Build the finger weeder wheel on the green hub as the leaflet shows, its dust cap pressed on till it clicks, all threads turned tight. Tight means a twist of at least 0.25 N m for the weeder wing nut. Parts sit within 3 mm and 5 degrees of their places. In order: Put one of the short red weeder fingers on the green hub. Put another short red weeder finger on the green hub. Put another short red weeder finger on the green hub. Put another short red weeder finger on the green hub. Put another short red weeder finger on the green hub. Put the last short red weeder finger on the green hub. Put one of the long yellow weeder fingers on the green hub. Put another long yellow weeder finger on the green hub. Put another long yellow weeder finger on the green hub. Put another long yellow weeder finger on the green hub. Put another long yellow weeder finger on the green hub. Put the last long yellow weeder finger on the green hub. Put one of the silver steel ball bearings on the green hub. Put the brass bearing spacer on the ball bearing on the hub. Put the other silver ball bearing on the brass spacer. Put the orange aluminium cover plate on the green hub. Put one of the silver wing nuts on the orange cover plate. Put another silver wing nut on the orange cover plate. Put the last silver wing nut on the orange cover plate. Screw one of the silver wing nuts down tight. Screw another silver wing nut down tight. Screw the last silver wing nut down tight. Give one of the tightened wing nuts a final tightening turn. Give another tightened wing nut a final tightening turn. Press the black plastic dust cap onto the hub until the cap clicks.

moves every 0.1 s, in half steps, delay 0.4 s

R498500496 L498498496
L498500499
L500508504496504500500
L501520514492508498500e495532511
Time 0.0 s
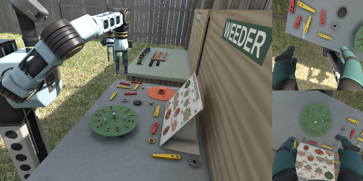C527 R481569438500600500487500599111t519434631i519566631m481566631r481434631e444527373 L456585536500600500513500401112t519566631i519434631m481434631r481566631e386549561

R498498499 L498536529486514496500e490554517
L493552550483516494500e477574521
L483566574481514493500e459584522
L464576600484510492500e437584518
L439580622489504491500e419580509
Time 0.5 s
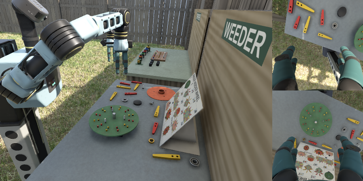C527 R481569438500600500487500599111t519434631i519566631m481566631r481434631e444527372 L456587537500600497511497401112t519566631i519434631m481434631r481566631e386551562

Re502502504 L411576640497500493500e401562498
L386564648507496497500e393540491
L366546650517494503500e394514482
L361524635524492507500e404496476
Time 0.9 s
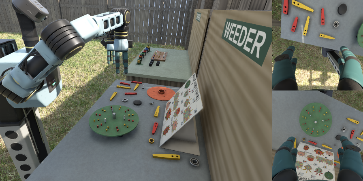C527 R481569438500600500487500599111t519434631i519566631m481566631r481434631e444527373 L454598549503599486502486401112t519566631i519434631m481434631r481566631e379565566

Re501498503 L371506611524494510500e421482475
L396494582522496511500e442480481
Re500500504 L430492549515498509500e466482486
L465494523
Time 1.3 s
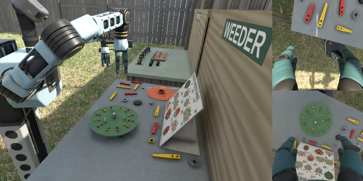C527 R481569439500600500487500599111t519434631i519566631m481566631r481434631e444527372 L433611578506599488504488401112t519566631i519434631m481434631r481566631e356574563

hold
hold
hold
hold
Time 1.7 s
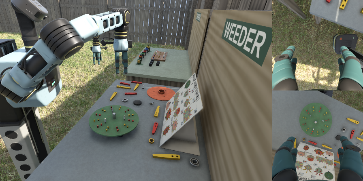C527 R481569438500600500487500599111t519434631i519566631m481566631r481434631e444527372 L416611592501600499506499400112t519566631i519434631m481434631r481566631e348571560

hold
hold
L498496496
L499496494
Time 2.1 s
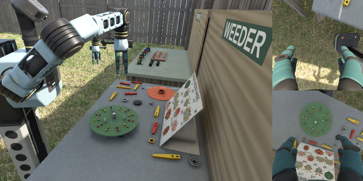C527 R481569438500600500487500599111t519434631i519566631m481566631r481434631e444527373 L415611593500600500507500400112t519566631i519434631m481434631r481566631e347571560

hold
hold
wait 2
B501502494
B502506481
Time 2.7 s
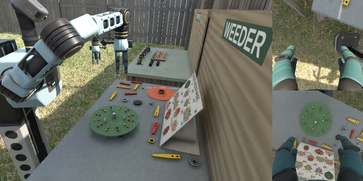C527 R481569438500600500487500599111t519434631i519566631m481566631r481434631e444527373 L415610593500600500507500400112t519566631i519434631m481434631r481566631e347571560

L498498499 B504511466
B505516454
B507520443
B508522434
B509524429
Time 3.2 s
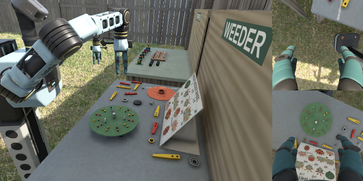C527 R481569437500600500489500599111t519434631i519566631m481566631r481434631e443527372 L419610592500600500504500400112t519566631i519434631m481434631r481566631e350571561

B509524426
B510524426
B509523430
B508521437
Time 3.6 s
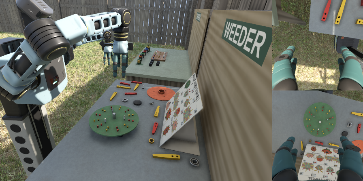C527 R482569425500600500508500600111t519434631i519566631m481566631r481434631e430527368 L450610590500600500485500401112t519566631i519434631m481434631r481566631e381571573

B507518446
B505515457
B503510470
B502505484
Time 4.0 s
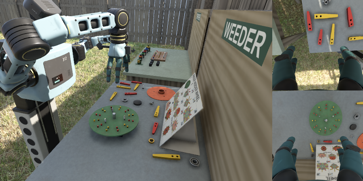C527 R480569412500600500527500596111t519434631i519566631m481566631r481434631e420527366 L480610580500600500467500406112t519566631i519434631m481434631r481566631e405570577

hold
hold
hold
hold
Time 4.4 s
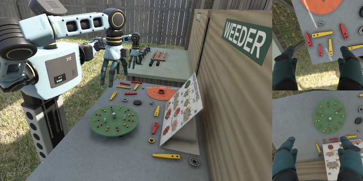C527 R478569404500600500539500592111t519434631i519566631m481566631r481434631e411527367 L500610571500600500454500411112t519566631i519434631m481434631r481566631e425571577

hold
hold
hold
R496500495 L496500500t500499500i500501500m500501500r500499500
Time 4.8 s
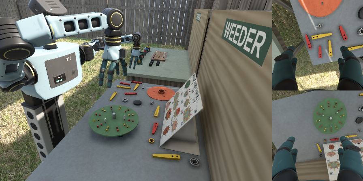C527 R477569403500600500540500592111t519434631i519566631m481566631r481434631e411527367 L501610570500600500454500411112t519566631i519434631m481434631r481566631e426571577

R495498474500506500500 L496514507500496500500t500488500i500512500m500512500r500488500
R495498447500514500500 L497534517500492500500
R494498414500522500500 L497562528500488500500t500489500i500511500m500511500r500489500
R493500390500528500500 L494580536501484498500t500489500i500511500m500511500r500489500
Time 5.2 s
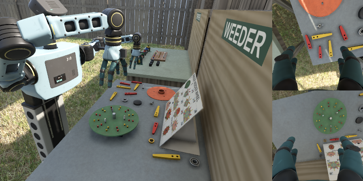C527 R477569403500600500540500592111t519434631i519566631m481566631r481434631e411527367 L501610570500600500454500411112t519566631i519434631m481434631r481566631e426571577

R490500374500532500500 L493592542501482498500t500489500i500511500m500511500r500489500
R490500372498532499500 L492596547501480498500t500489500i500511500m500511500r500489500e496506502
R490500372498532499500 L492598547500482500500t500489500i500511500m500511500r500489500e502508501
R492500371498532499500 L493596545501482498500t500489500i500511500m500511500r500489500e509510501
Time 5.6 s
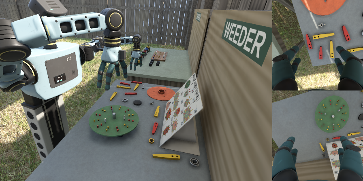C527 R477569396499600500546500589111t519434631i519566631m481566631r481434631e409528363 L501616573500600500457500410094t519554631i519445631m481445631r481555631e425570577

R492498371500534500500 L496580537501484498500t500489500i500511500m500511500r500489500e511506497
R491500373499532502500 L497560528501488498500t500488500i500511500m500511500r500489500e511506497
R491498392497528501500 L497532517t500495500i500512500m500512500r500488500
R492500413497522501500 Lt500494500i500505500m500505500r500495500
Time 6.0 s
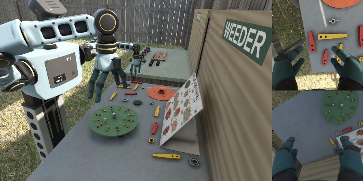C527 R476569370500600501565500576111t519434631i519566631m481566631r481434631e402532354 L500636582499600500469500405066t519540631i519458631m481458631r481542631e424571577

R494498449 Li500506500m500506500r500494500
R496500476498506499500 Lt500495499i500506499m500506499r500494499
Lt500488497i500518495m500518495r500482495
Lt500499500i500502500m500502500r500498500
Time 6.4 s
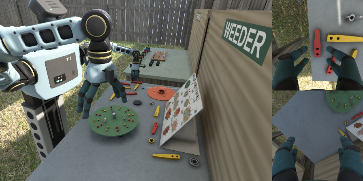C527 R475569349499600501578500563111t519434631i519566631m481566631r481434631e401534351 L500646587500600500476500403042t519529632i519470632m481470632r481530632e426572577

hold
hold
hold
R496498500 Li500498500m500498500r500502500
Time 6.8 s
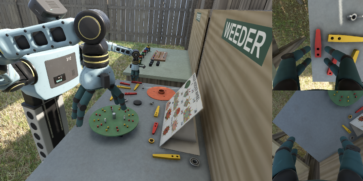C527 R474569345499600500581500559111t519434631i519566631m481566631r481434631e401534351 L500646587500600500476500403030t519523631i519477631m481477631r481523631e426572577

R494498499
hold
hold
hold
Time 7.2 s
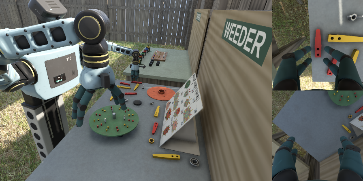C527 R474569345500600500581500559111t519434631i519566631m481566631r481434631e401534351 L500646587500600500476500403033t519525631i519476631m481476631r481524631e426572577

L498514499500498500500
L498530499t500494500i500505500m500505500r500495500
L498540499
L498538499i500505500m500505500r500495500
L496526500t500494500i500505500m500505500r500495500
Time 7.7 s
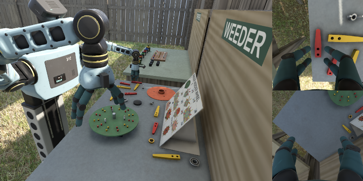C527 R474569344500600500581500559111t519434631i519566631m481566631r481434631e401534351 L500646587500600500476500403033t519525631i519475631m481475631r481525631e426572577

L496512500t500494500i500505500m500505500r500495500
Lt500494500i500505500m500505500r500495500
Lt500500499i500501500m500501500r500495500
Lt500496498i500506498m500505498r500495498
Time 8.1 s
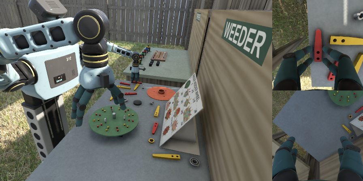C527 R474569345500600500581500559111t519434631i519566631m481566631r481434631e401534351 L500652587500600500477500403024t519519631i519479631m481479631r481521631e428572577

Lt500492497i500512496m500512496r500490496
Lt500488495i500518493m500518493r500485493
L498484499r500484494
L498460496t500489496r500485494
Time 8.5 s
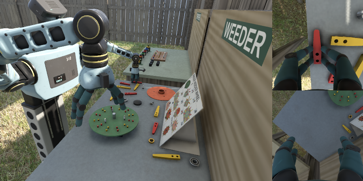C527 R474569344500600500581500559111t519434631i519566631m481566631r481434631e401534351 L499654587500600500477500403018t519516632i519481632m481482632r481517632e428572577

L496442472m500517493
L497442432i500517493e479500499
L496450399
L497462379
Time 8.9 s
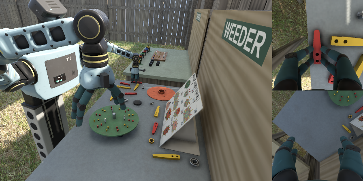C527 R474569345500600500581500559111t519434631i519566631m481566631r481434631e401534351 L500654587500600500477500403016t519514630i519482631m481483631r481516631e428572577

L495470370
L494474368
L494474368e530502497
L494474368e540506496
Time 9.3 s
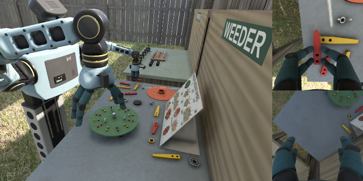C527 R474569344500600500581500559111t519434631i519566631m481566631r481434631e401534351 L499643575500600501477501403015t519514631i519483631m481483631r481516631e424571577

L496474366e547508492
L494474365
L493476366
L494474368
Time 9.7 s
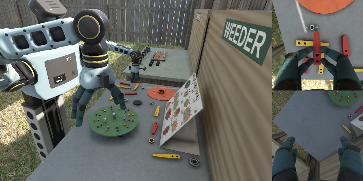C527 R474569344500600500581500559111t519434631i519566631m481566631r481434631e401534351 L499639554500600501477501403015t519514631i519483631m481483631r481516631e427571577

L494476368
L494478368
L494482368
L494484368
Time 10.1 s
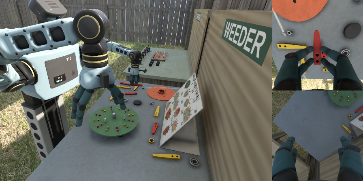C527 R474569344500600500581500559111t519434631i519566631m481566631r481434631e401534351 L498635531500600501477501403015t519514631i519483631m481483631r481516631e436572575

L494486368e598496429
Re500494500 L494490368e594492419
L494494368
L494498368
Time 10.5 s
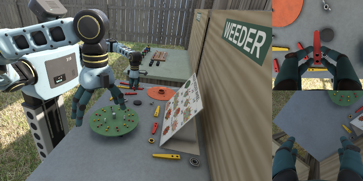C527 R474569344500600500581500559111t519434631i519566631m481566631r481434631e401534351 L498630504500600501477501403015t519514631i519483631m481483631r481516631e457572565

L494502368
L494506368
L494510368e555500384
L494512368
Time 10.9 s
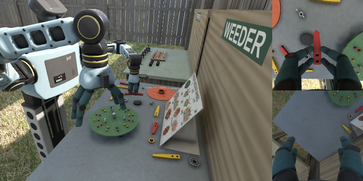C527 R474569344500600500581500559111t519434631i519566631m481566631r481434631e400533351 L497629480500600501477501403015t519514631i519483631m481483631r481516631e473571549

L496514369
L498516370
L498518381
L498516400
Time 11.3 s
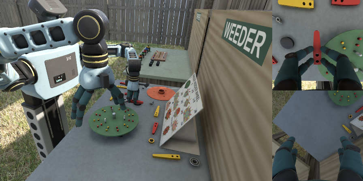C527 R474569344500600500581500559111t519434631i519566631m481566631r481434631e400534351 L497630459499600501477501403015t519514631i519483631m481483631r481516631e482572534

L497510432
R498498503 L498504466
hold
Lt500491497i500518493
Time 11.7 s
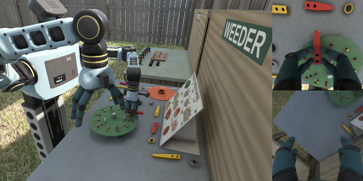C527 R474569344500600500581500559111t519434631i519566631m481566631r481434631e400534351 L496633433499600501477501403015t519514631i519483631m481483631r481516631e487574507

L501500503498502499500
L501500503
hold
hold
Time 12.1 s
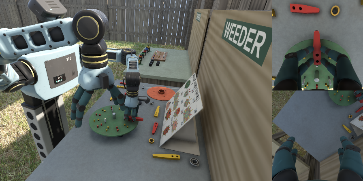C527 R474569344500600500581500559111t519434631i519566631m481566631r481434631e400534351 L496634427500600501477500403015t519514631i519483631m481483631r481516631e487574503

hold
hold
L500498504
L500498507
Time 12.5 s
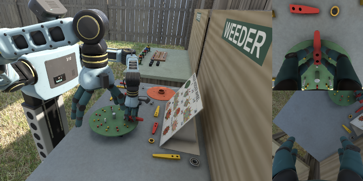C527 R474569344500600500581500559111t519434631i519566631m481566631r481434631e400534351 L496635427500600500476500403015t519515631i519483631m481483631r481516631e487574503

hold
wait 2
L502504497
L506510494500502500500
L505512496
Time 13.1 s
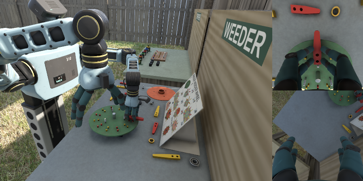C527 R474569344500600500581500559111t519434631i519566631m481566631r481434631e400534351 L496635427500600500476500403015t519515631i519483631m481483631r481516631e487574503

L503514499
L499516502
L498518503
L496514502
hold
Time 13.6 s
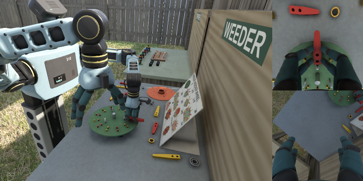C527 R474569344500600500581500559111t519434631i519566631m481566631r481434631e400534351 L497636427500600500475500403015t519515631i519483631m481483631r481516631e487575502

hold
hold
Lt500495499i500509497m500509497r500492498
Lt499500500i500499500m500499500r500499500
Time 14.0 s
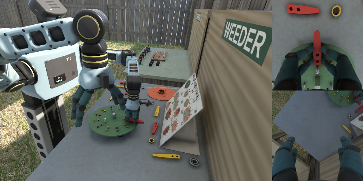C527 R474569344500600500581500559111t519434631i519566631m481566631r481434631e400534351 L497639427500600500475500403015t519515631i519483631m481483631r481516631e486576502

Lt500502500i500498500m500498500r500502500
Lt500504500i500496500m500496500r500504500
Lt500508500i500494500m500494500r500507500
Lt500508500i500494500m500494500r500507500
Lt500505500i500497500m500497500r500504500
hold
L501486503
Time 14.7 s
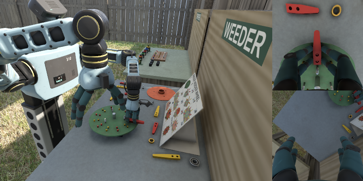C527 R474569344500600500581500559111t519434631i519566631m481566631r481434631e400534351 L497639426500600500475500403024t519519631i519479631m481479631r481520631e486576502

L500464504
L495450527t500501500i500499500m500499500r500501500
L489454564500502500500
L486468599
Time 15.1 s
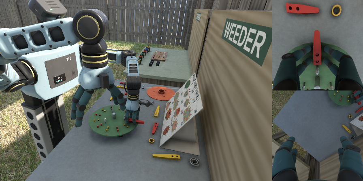C527 R474569344500600500581500559111t519434631i519566631m481566631r481434631e400534351 L497639427500600500475500403032t518524631i519476631m481476631r481524631e486576502

L482484621500504500500r500501500
L480494628
L479498630502504501500
L480500628502504501500
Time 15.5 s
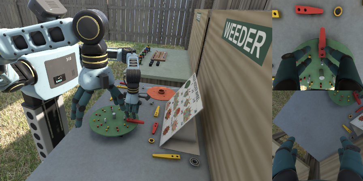C527 R474569344500600500581500559111t519434631i519566631m481566631r481434631e400534351 L496632433500600500474500403033t518525631i519475631m481475631r481524631e487573507

L480500628502504501500
L480500628502504501500
L479500630502504501500
L480500628503504502500
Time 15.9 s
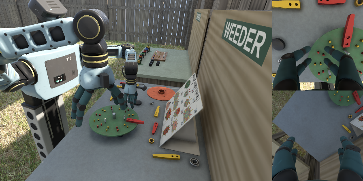C527 R474569344500600500581500559111t519434631i519566631m481566631r481434631e400534351 L493630455501600499472499404034t518525631i519475631m481475631r481525631e484572529

L480500628503504502500
L480502628502504501500
L480504628502504501500
L480506628502504501500
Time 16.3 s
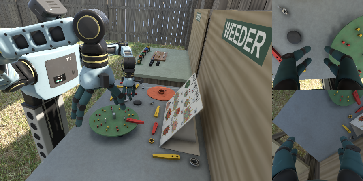C527 R474569344500600500581500559111t519434631i519566631m481566631r481434631e400534351 L490630478501600499470499405034t518525631i519475631m481475631r481525631e473572550

L480508628502504501500e378500557
L480512628502504501500e377502544
L481514627502504501500e380502532
L479516626502504501500e387496520
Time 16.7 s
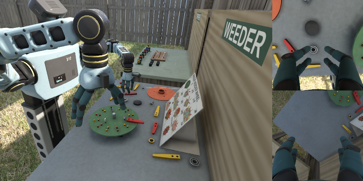C527 R474569344500600500581500559111t519434631i519566631m481566631r481434631e400534351 L487631501501600499468499405034t518525631i519475631m481475631r481525631e454572568

L479518626503504499500e395496511
L477522625503504499500e405498502
L479524626503504499500
L479528626502504501500
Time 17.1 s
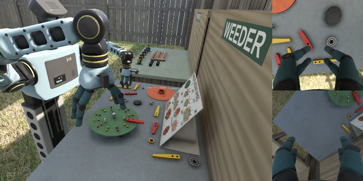C527 R474569344500600500581500559111t519434631i519566631m481566631r481434631e401534351 L484633524500600499466499406034t518525631i519475631m481475631r481525631e431572576

L479530626502504501500
L479532623e453498492
L481532622503504499500e464506494
L481530611
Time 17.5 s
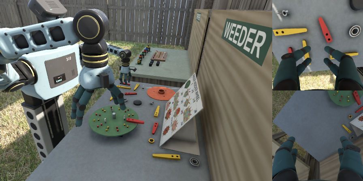C527 R474569344500600500581500559111t519434631i519566631m481566631r481434631e401534351 L480638549500600499463499407034t518525631i519475631m481475631r481525631e409571577

L485524594
L486518564503502499500
L493508534
hold
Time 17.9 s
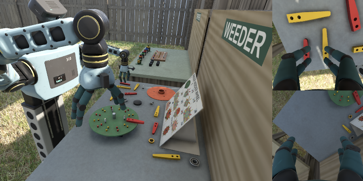C527 R474569344500600500581500559111t519434631i519566631m481566631r481434631e401534351 L477644570500600499461499408034t518525631i519475631m481475631r481525631e402571576

L499498502500500500500
L498498499
hold
hold
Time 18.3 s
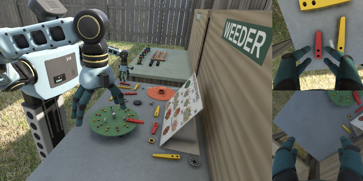C527 R474569345500600500581500559111t519434631i519566631m481566631r481434631e401534351 L475646579500600500460500408034t518525631i519475631m481475631r481525631e401571575

hold
hold
L498498496
hold
L498498496
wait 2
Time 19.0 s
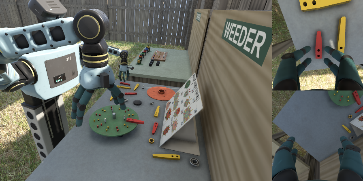C527 R474569344500600500581500559111t519434631i519566631m481566631r481434631e401534351 L475646579500600500460500408034t518525631i519475631m481475631r481525631e402571575

hold
L498514499
L498530499t500495500i500506500m500505500r500495500
L498542499
L497540501t500495500i500506500m500505500r500495500e510510504
L496526500t500495500i500506500m500505500r500495500e506512499
